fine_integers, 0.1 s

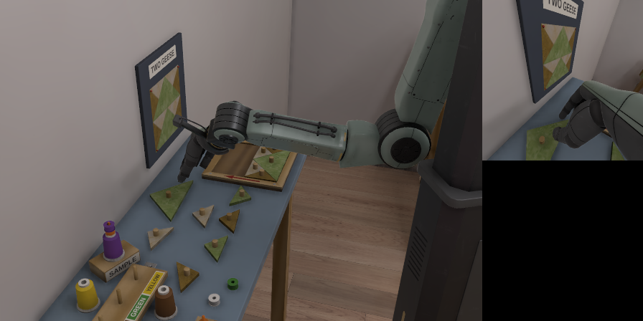R 338 493 915, 10 47 -88, 97 -25 -2, 10, tips 19 36 149, 21 77 150, 8 52 90, -13 49 80. Base. Camera -757 566 1603, 84 -16 -52, -19 -98 -1
33762,49330,91488,-21934,-16919,-5428,979,1923,3557,14887,2062,7655,14994,822,5237,8955,-1346,4868,7976,0,0,0

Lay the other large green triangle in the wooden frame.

32097,52327,90374,-21871,-16924,-5358,989,1926,3487,14815,2027,7679,14991,819,5230,8958,-1344,4868,7986,-1,0,1
